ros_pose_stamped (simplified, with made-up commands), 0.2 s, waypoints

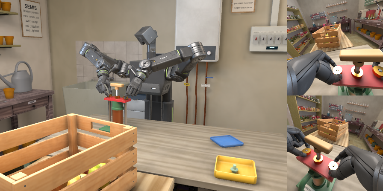R 561 -22 1039, 0 50 -87, 100 3 1, 10, tips 12 23 104, 13 55 105, 5 37 56, -8 33 50, -17 33 46. L 569 89 1039, 19 -45 -87, -93 -37 -2, 10, tips 13 -23 104, 13 -55 105, 5 -37 59, -8 -33 53, -18 -33 48. Base. Camera 1689 730 1302, -88 -43 -20, -43 90 1
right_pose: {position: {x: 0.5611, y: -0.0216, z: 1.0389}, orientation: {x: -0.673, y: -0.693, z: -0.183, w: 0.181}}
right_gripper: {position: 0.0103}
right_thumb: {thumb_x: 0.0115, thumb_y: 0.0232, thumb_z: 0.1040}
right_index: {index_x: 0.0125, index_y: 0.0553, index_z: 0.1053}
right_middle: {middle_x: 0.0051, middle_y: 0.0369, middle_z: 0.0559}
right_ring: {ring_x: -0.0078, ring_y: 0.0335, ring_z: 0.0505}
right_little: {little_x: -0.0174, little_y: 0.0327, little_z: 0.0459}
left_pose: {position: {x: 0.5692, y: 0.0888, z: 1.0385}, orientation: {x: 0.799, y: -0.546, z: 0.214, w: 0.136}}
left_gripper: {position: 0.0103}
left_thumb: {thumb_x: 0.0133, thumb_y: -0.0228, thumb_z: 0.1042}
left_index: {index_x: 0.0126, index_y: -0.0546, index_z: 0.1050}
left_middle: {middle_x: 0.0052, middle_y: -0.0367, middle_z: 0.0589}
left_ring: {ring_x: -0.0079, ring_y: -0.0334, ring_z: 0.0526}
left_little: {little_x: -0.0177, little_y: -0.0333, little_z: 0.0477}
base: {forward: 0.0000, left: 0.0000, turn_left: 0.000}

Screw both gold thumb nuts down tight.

right_pose: {position: {x: 0.5613, y: -0.0203, z: 1.0393}, orientation: {x: -0.802, y: -0.539, z: -0.221, w: 0.135}}
right_gripper: {position: 0.0000}
right_thumb: {thumb_x: 0.0139, thumb_y: 0.0343, thumb_z: 0.1013}
right_index: {index_x: 0.0143, index_y: 0.0427, index_z: 0.1016}
right_middle: {middle_x: 0.0051, middle_y: 0.0369, middle_z: 0.0539}
right_ring: {ring_x: -0.0078, ring_y: 0.0335, ring_z: 0.0485}
right_little: {little_x: -0.0174, little_y: 0.0327, little_z: 0.0439}
left_pose: {position: {x: 0.5696, y: 0.0895, z: 1.0379}, orientation: {x: 0.671, y: -0.696, z: 0.181, w: 0.181}}
left_gripper: {position: 0.0000}
left_thumb: {thumb_x: 0.0139, thumb_y: -0.0360, thumb_z: 0.1011}
left_index: {index_x: 0.0144, index_y: -0.0420, index_z: 0.1007}
left_middle: {middle_x: 0.0052, middle_y: -0.0367, middle_z: 0.0559}
left_ring: {ring_x: -0.0079, ring_y: -0.0333, ring_z: 0.0506}
left_little: {little_x: -0.0177, little_y: -0.0333, little_z: 0.0457}
base: {forward: -0.0001, left: 0.0000, turn_left: 0.000}
